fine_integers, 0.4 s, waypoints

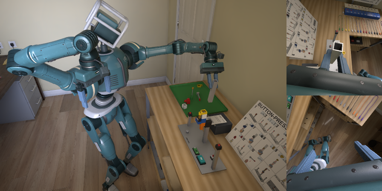R 329 -351 516, 0 0 -100, 0 -100 0, 110. L 620 160 386, 39 -54 -74, -81 -59 1, 19. Base. Camera 824 -741 916, -49 67 -56, 82 57 -4
32853,-35081,51605,31408,-13,0,11000,62025,16003,38611,23708,-12036,9078,1907,0,0,0

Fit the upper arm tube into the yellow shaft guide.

32833,-35086,51606,31410,-12,0,11000,61472,10995,36881,23659,-9879,11441,0,6,-4,0
